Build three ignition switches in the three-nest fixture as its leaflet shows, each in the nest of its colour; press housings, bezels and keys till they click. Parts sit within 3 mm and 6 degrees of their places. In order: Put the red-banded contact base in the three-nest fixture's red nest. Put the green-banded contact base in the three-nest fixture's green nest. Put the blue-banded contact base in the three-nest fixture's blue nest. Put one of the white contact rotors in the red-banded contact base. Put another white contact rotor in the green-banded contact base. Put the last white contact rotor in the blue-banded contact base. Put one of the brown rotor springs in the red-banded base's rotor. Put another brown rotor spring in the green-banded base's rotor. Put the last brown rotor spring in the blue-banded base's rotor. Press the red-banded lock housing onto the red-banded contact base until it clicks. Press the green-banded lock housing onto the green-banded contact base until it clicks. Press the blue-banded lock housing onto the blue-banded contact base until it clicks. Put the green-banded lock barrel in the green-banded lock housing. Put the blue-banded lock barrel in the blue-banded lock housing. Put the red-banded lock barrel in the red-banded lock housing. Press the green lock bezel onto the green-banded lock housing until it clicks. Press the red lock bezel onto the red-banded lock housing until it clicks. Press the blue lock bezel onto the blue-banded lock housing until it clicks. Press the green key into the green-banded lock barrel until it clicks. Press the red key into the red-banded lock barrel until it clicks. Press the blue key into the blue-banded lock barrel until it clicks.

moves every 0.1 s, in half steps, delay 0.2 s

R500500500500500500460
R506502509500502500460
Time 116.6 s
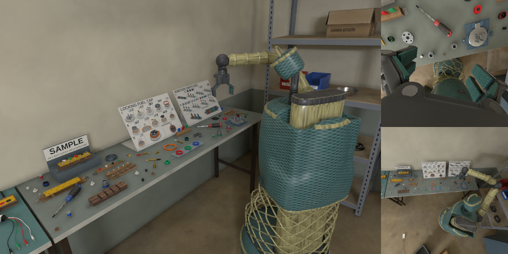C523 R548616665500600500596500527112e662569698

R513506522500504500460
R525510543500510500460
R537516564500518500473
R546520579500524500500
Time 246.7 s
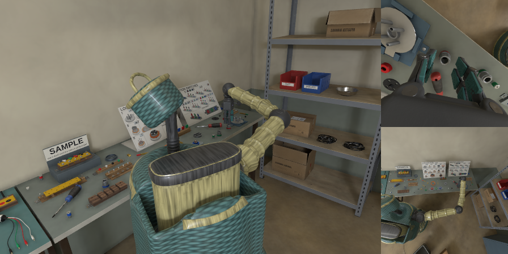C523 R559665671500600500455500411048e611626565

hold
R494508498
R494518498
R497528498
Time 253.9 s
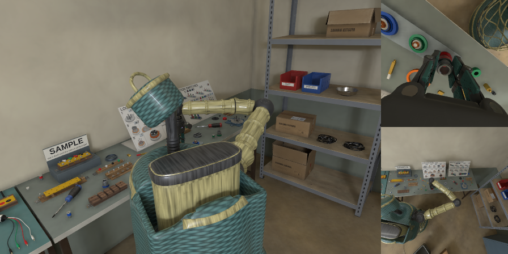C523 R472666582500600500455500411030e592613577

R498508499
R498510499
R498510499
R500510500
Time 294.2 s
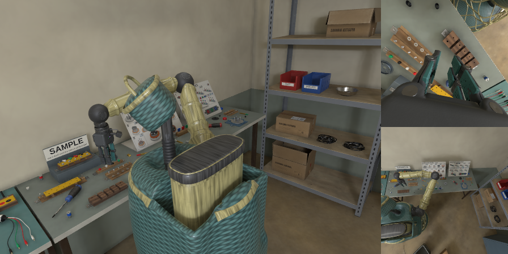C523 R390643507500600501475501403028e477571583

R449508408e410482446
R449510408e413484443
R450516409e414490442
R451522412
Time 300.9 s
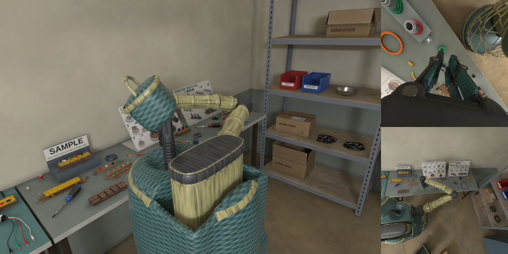C523 R457647560499600499482499402015e570616593

R572500578
R572500581
R572500581503498500500
R568500573
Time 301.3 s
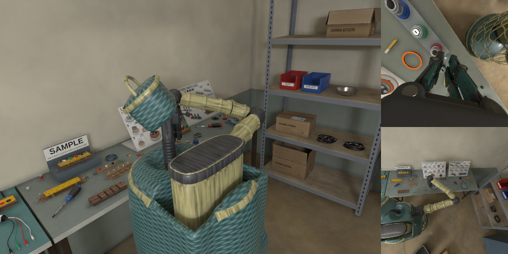C523 R473647578499600499483499402015e586630586

R548500550
R524502528
R514502518
R515500516
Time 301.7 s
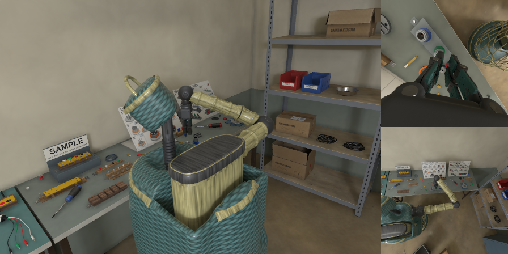C523 R488647593499600500483500401015e596641579

R515500516
R515502516
R511500516
R512500514
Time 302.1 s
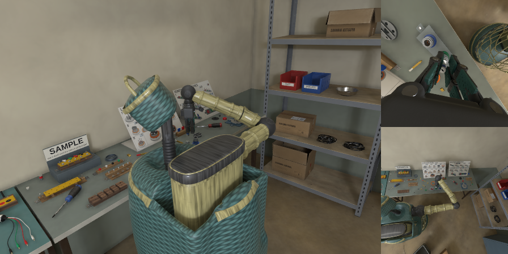C523 R491648597500600500483500401015e597643577

R514500515
R522504524
R536512539
R540518544500498500500
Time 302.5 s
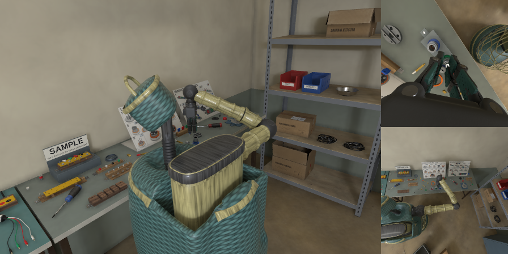C523 R495648601500600500483500401015e599645576

R530522534
R515520516
R506516505
R500510500e512486491
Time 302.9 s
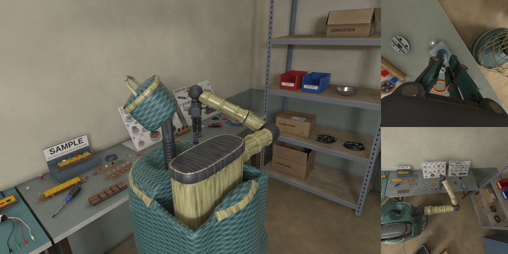C523 R502653609499600499484499401015e602650573

hold
R500502497
R500500497
hold
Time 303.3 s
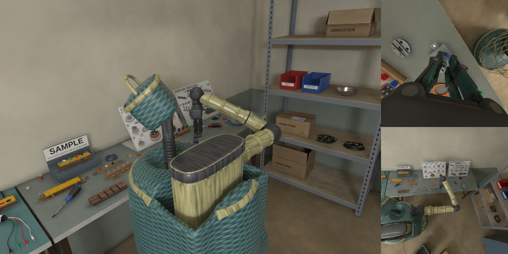C523 R503655610500600500484500401015e603648571

hold
R498500499
R497502498
R497506498
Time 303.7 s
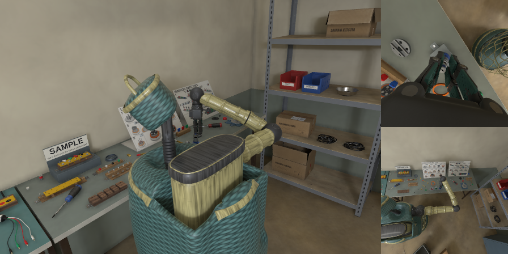C523 R503655609500600500484500401015e604649571

R497508498
R497508498
R497508498
R498508499
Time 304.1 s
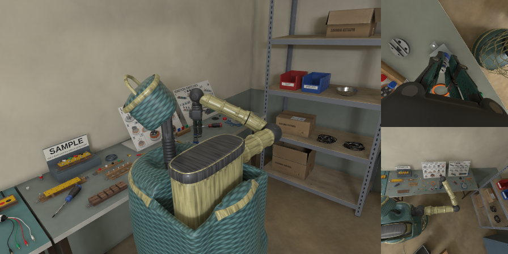C523 R502656609500600500484500401015e604649571

R500508500
R498508499
R498508499
R500508497
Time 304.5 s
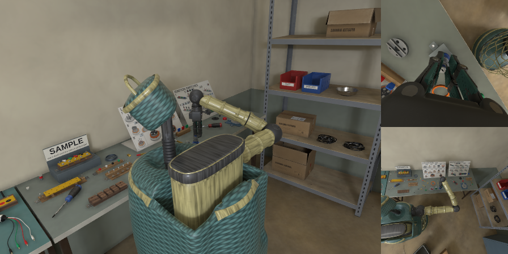C523 R502658609500600500484500401015e604649571

R500510497
R498510499
R500508500
R500506500
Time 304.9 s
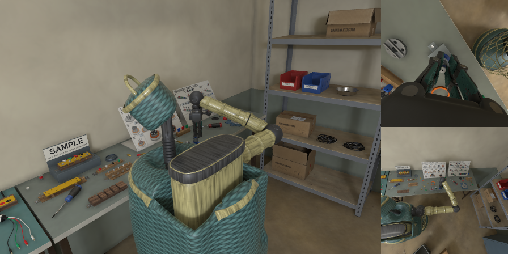C523 R502661609500600500484500401015e605650570

R500504500
hold
hold
hold
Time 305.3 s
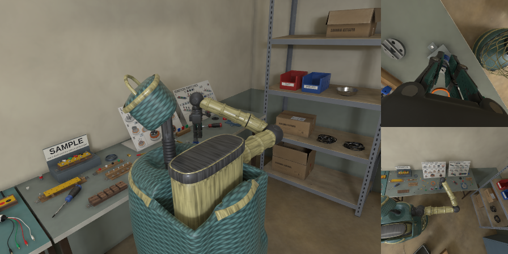C523 R502662609500600500484500401015e605650569

hold
hold
R498498499
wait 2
R500498497500500500513
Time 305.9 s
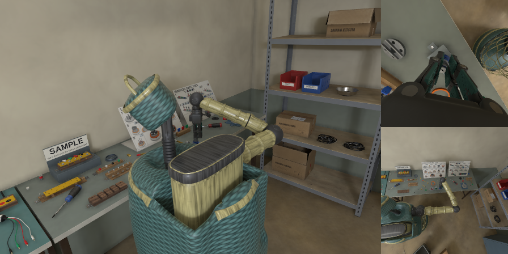C523 R502662609500600500484500401015e605650569

hold
hold
hold
hold
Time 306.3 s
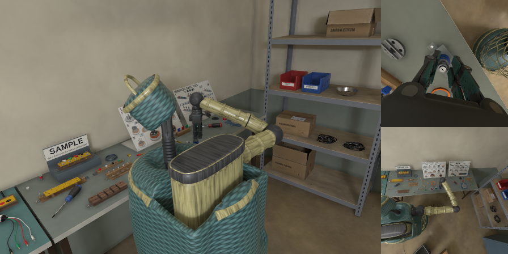C523 R502662609500600500484500401028e605650569

hold
R495482496500498500500
R486466492500496500503
R459464475500492500500
R432468460500486497500
R418476450500482497500
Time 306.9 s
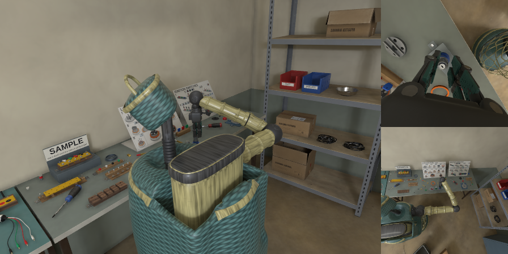C523 R500657608499600500486500401031e602647573

R410486444500480497500
R405492443498476499500
R404496444498474499500
R407500444500472500500
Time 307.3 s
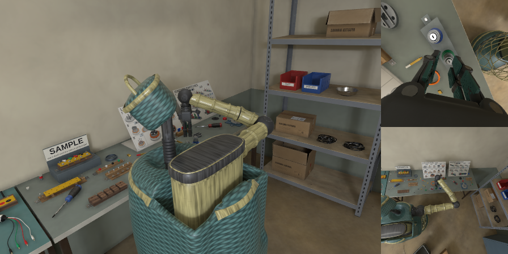C523 R484653598502600500498500400031e593639581

R405500443500472500500
R404500442498470499500e412448545
R403500443500468497500e402452545
R404502444501466498500
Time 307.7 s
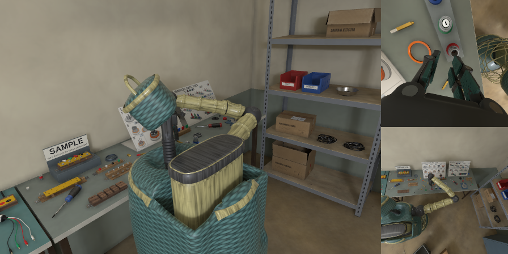C523 R461653584503600501522500402031e571623594

R405500443500466500500
R405500443500466500500
R404500444500464500500e388460524
R404500444501462498500e385466522
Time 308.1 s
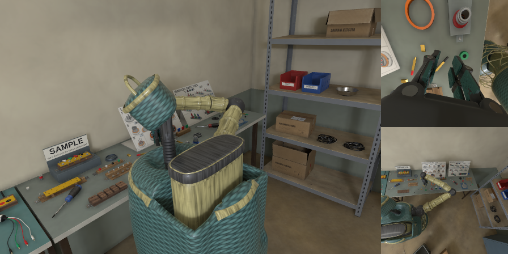C523 R442653574505600502543500410031e554615600

R405502443501462498500
R405500443501462498500
R407500444500462500500
R406500446502462501500e385480497
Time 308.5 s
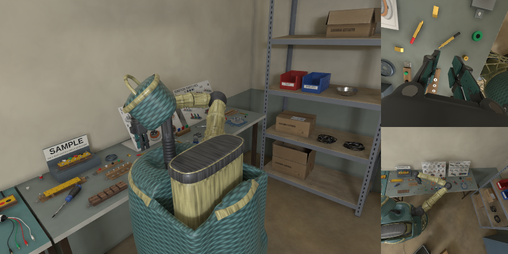C523 R421653561506600505566500425031e528606604

R404500444503460500500e380486494
R404502444503460500500
R404502444502460501500
R404500444502460501500
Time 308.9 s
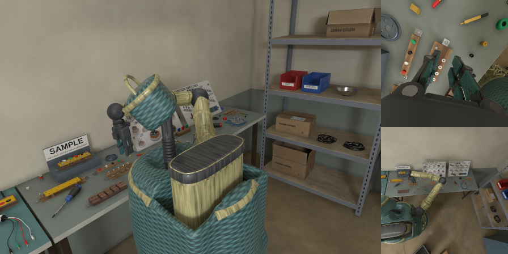C523 R398653547506599509587499451031e495599602

R403500446503460500500e390496474
R402500448504460501500e395498470
R401500449503460502500e399500465
R402500450503462502500e403504463
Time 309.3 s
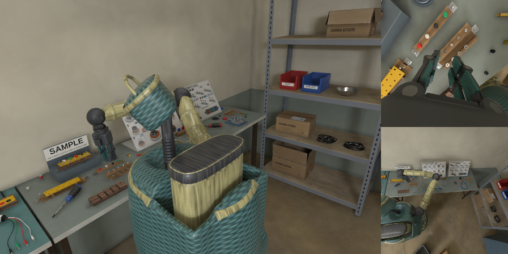C523 R377653535504599512598499479031e470597595

R400502454503462502500
R399500455503462502500
R398500457503464502500
R396500463502464504500
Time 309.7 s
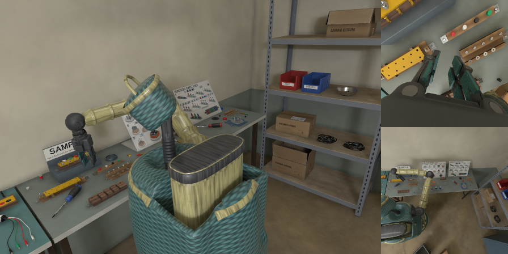C523 R355653524500599515600499509031e449598586

R395500467502464504500
R395500475503466502500
R390500481503468502500e428520449
R389500495504468505500e436524453
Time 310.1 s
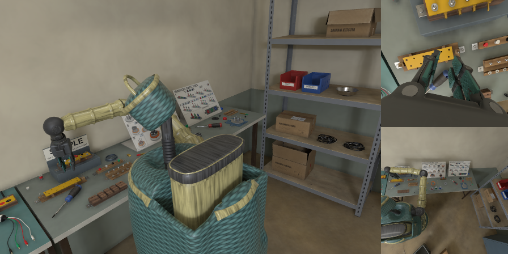C523 R333653516495599515594499535031e431599574

R392502512504470505500
R401500536502472504500
R407500556502474504500
R415508572504476505500
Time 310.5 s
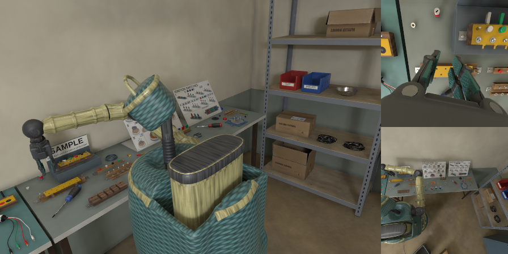C523 R309653516491598515583499556031e418604564

R423516575504476505500
R434528566502480504500
R448540554502486504500
R467544535502490504500
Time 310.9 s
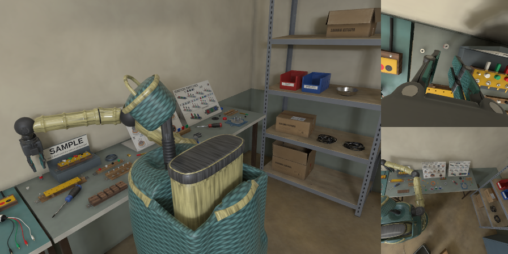C523 R291655530487598514572499570031e411610558

R486536519502492504500
R497526510
R501516506
R500510503
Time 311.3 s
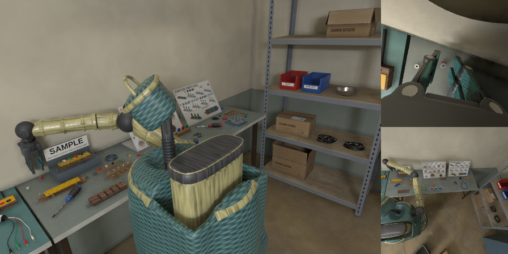C523 R285664536485598513566500575031e410615559

R498502499
hold
hold
R501510498
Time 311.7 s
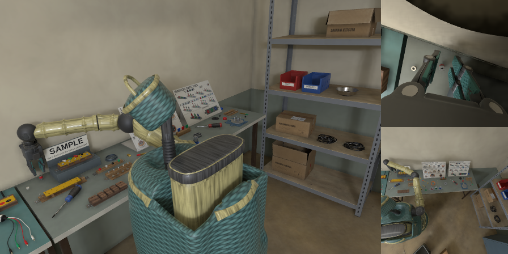C523 R285666537484598514566500575031e410616559

R501520498
R501522498
R500516500
R500508500
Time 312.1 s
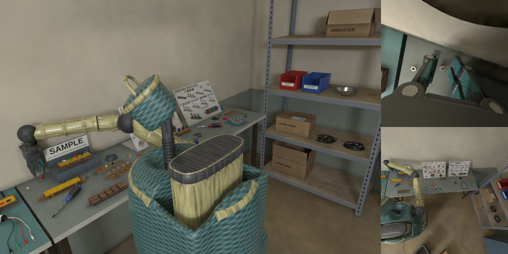C523 R285669536484598514566500575031e410617559

hold
hold
R500500500500500500480
hold
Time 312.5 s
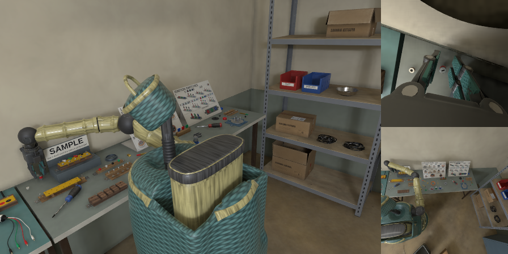C523 R285670536484598514566500575031e410618559

hold
hold
hold
R500498500500500500495
R500498500500500500504
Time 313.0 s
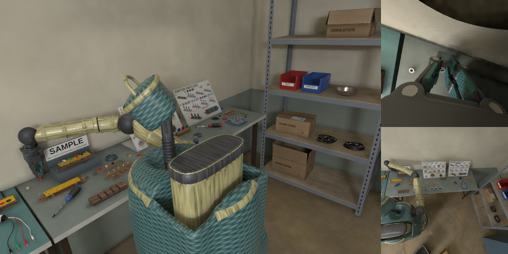C523 R285670536484598514566500575015e410618559

hold
hold
R500482500
R501462498
R504436495500502500500
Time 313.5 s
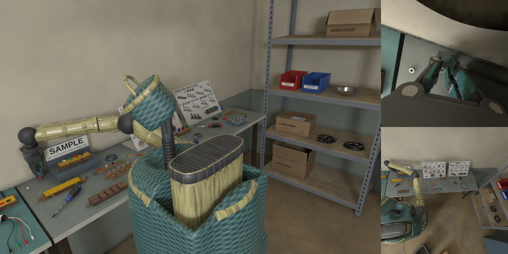C523 R285670536484598514566500575015e410618559

R508418489500504500500
R525412476501506498500
R544422463501506498500
R568450458500508500500e539466531
